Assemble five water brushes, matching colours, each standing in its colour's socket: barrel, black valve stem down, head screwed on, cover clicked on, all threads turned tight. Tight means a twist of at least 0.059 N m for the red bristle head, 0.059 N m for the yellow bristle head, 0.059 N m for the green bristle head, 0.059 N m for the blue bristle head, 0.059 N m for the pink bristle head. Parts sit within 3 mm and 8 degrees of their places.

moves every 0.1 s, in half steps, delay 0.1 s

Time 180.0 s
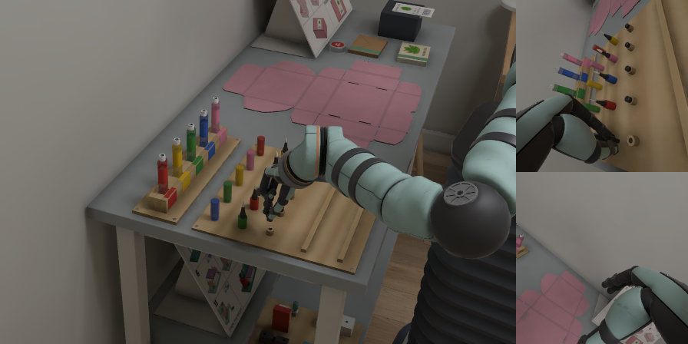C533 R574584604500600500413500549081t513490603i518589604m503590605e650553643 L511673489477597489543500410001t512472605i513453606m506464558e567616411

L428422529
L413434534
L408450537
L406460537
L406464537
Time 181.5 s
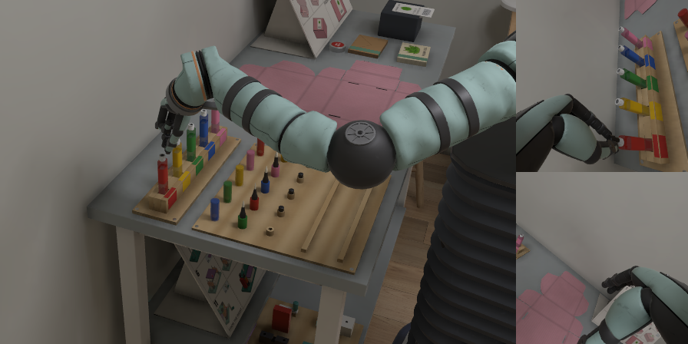C533 R574584604500600500413500549081t513490603i518589604m503590605e650553643 L467657506477597489543500410001t513472605i514453606m506463557e541617442

hold
L504496497
hold
hold
L502496500
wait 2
L496498503
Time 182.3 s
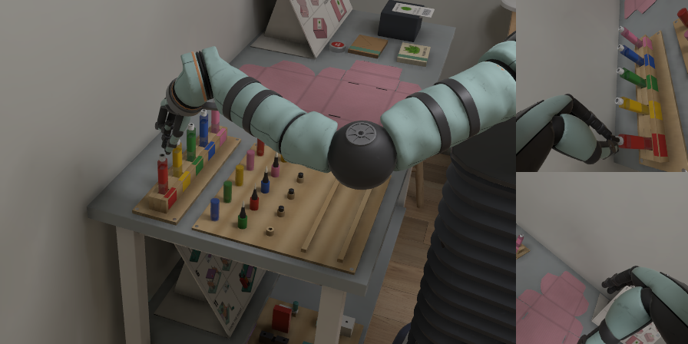C533 R574584604500600500413500549081t513490603i518589604m503590605e650553643 L467657506477597489543500410001t513472605i514453606m506463557e541617441

L489500504
L491502504
L495502503
L496500501
L498500500
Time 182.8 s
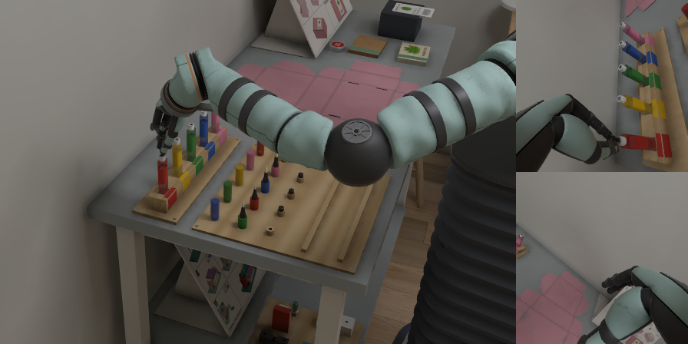C533 R574584604500600500413500549081t513490603i518589604m503590605e650553643 L465658506477597489543500410001t513472605i514453606m506463557e540618444

L500502502
hold
L502500500
hold
L502496500
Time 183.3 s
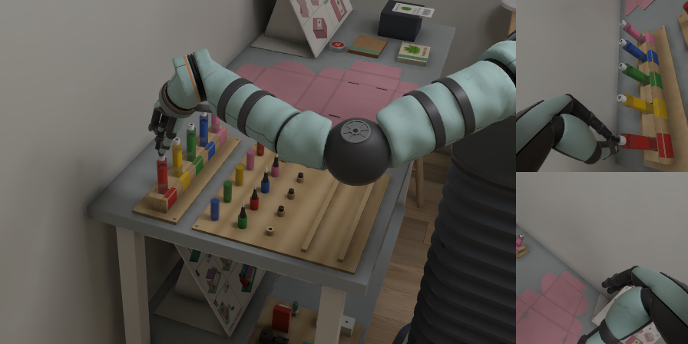C533 R574584604500600500413500549081t513490603i518589604m503590605e650553643 L464658506477597489543500410001t513472605i514453606m506463557e540618445

L502492500
L502492500
hold
hold
hold
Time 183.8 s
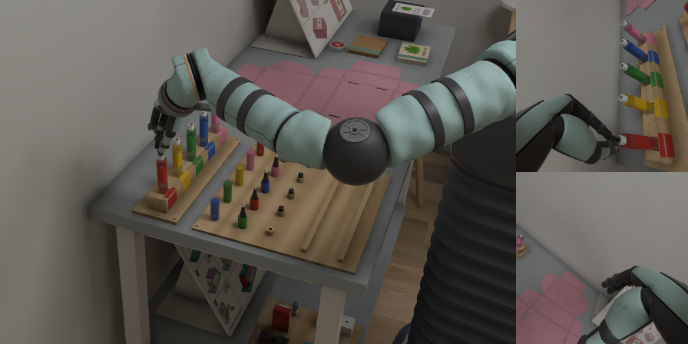C533 R574584604500600500413500549081t513490603i518589604m503590605e650553643 L464658506477597489543500410001t513472605i514453606m506463557e540618445

L506498499t500496499i501504499
Lt500499500i500501500
L506498499t500501500i500499500
Lt500501500
Lt500502500i500498500
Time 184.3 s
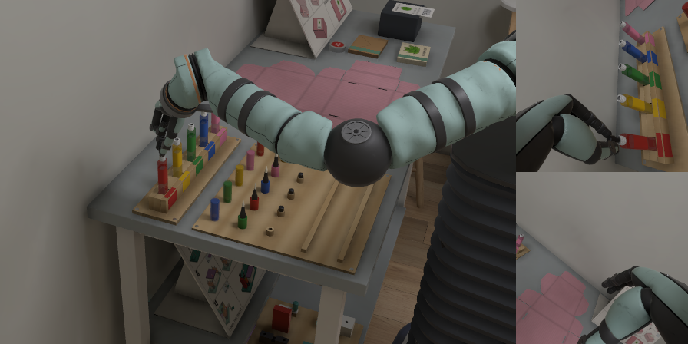C533 R574584604500600500413500549081t513490603i518589604m503590605e650553643 L465658506477597489543500410003t513473605i514452606m506463557e540618444

L504492501t500503500
L510474500t500505500i499493500m500500501
L524458497t500507500i499491499m500500503
L562478494t500504500m500500502
L600506490m500500502e538504435
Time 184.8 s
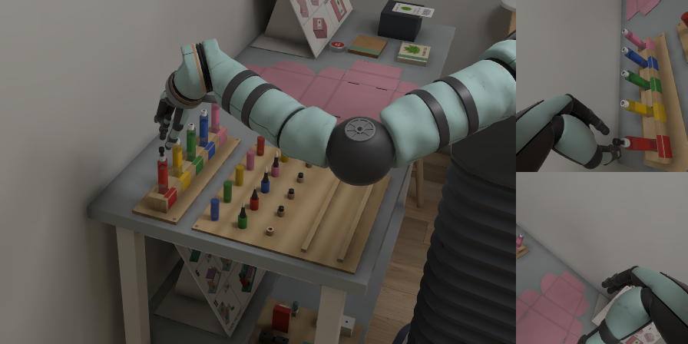C533 R574584604500600500413500549081t513490603i518589604m503590605e650553643 L471653506476597489543500410014t513479605i513443605m506463559e542615438

L620522488m500500502
L628528488
L631532490
L627538491500500498500m500500501
L617552495i500501500
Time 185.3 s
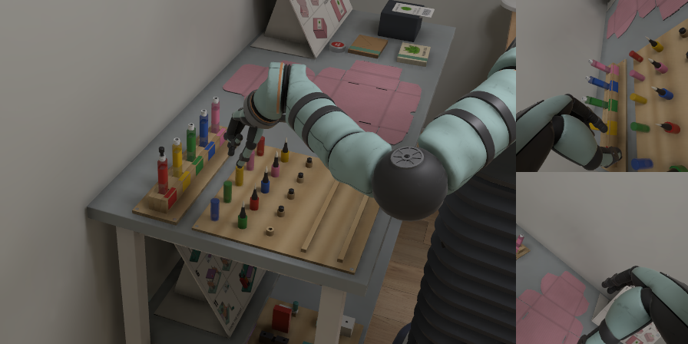C533 R574584604500600500413500549081t513490603i518589604m503590605e650553643 L505662503476596489543500410015t513480605i513441605m506463561e556615421

L603564495e547544478
L567564497
L533556500
L512534500
L502510500
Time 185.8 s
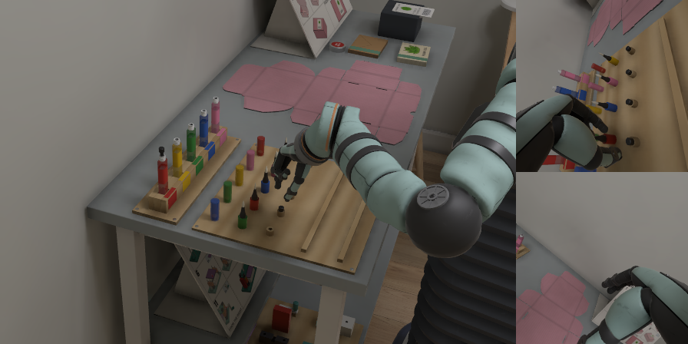C533 R574584604500600500413500549081t513490603i518589604m503590605e650553643 L520677503476597489543500410015t513480605i513442605m506463562e564624418

hold
hold
L504512499
L502528500
L500532500
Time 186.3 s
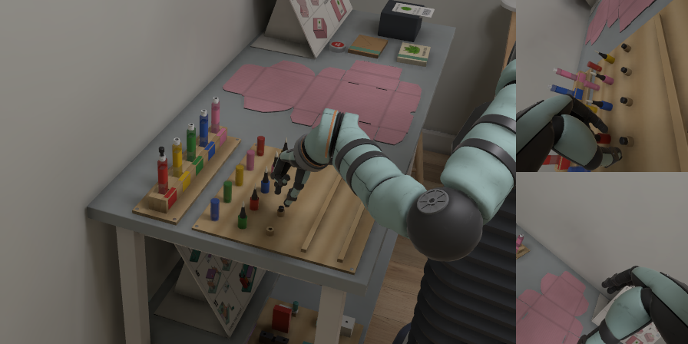C533 R574584604500600500413500549081t513490603i518589604m503590605e650553643 L520681502477597489543500410015t513480605i513442605m506463562e566627418

L502528500
L502516500
hold
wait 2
Lt500494500i500505500
hold
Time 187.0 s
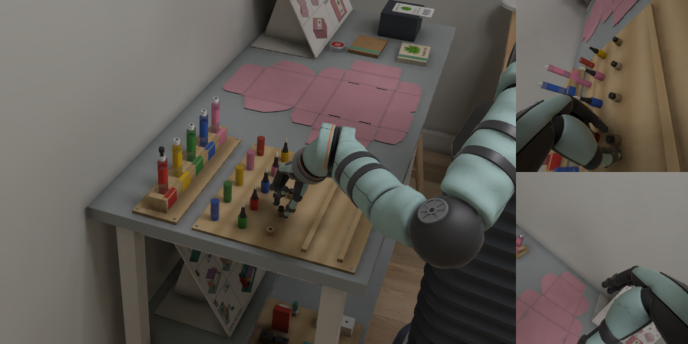C533 R574584604500600500413500549081t513490603i518589604m503590605e650553643 L520685502477597489543500410014t513480605i513442605m506463562e567630419

Lt500494500i500505500
Lt500495500i501505500
Lt500495500i501505500
Lt500495500i501506500
hold
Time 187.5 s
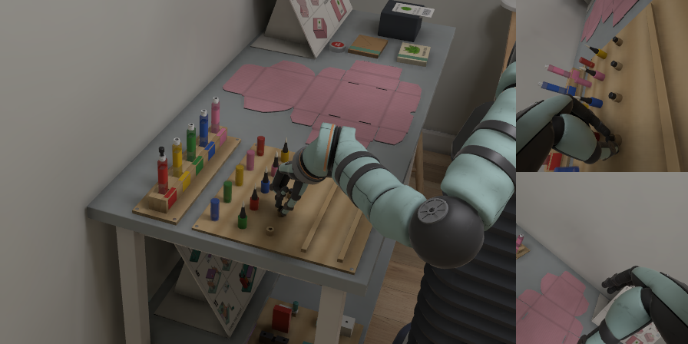C533 R574584604500600500413500549081t513490603i518589604m503590605e650553643 L520685502477597489543500410002t513471605i513450606m506463562e567630419

Lt500495498i500504498
L502486500m500501498
L500464500m500500497
L489440504
L472422512m500500497
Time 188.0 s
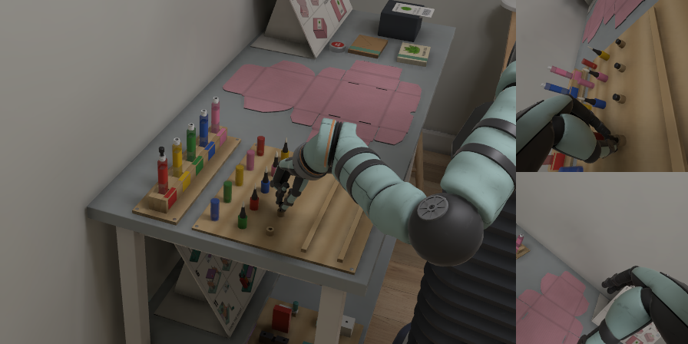C533 R574584604500600500413500549081t513490603i518589604m503590605e650553643 L519680503477597489543500410000t513470604i513451605m506463560e564626418

L451416520
L428422529
L415434534
L408450537
L406460537
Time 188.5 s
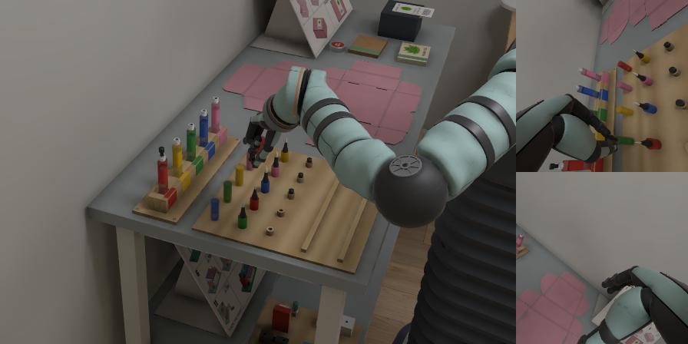C533 R574584604500600500413500549081t513490603i518589604m503590605e650553643 L501661509477597488543499410000t513470604i513451605m506463558e550618429

L406462537
L415472534
L430486526
L445500519
L460510514
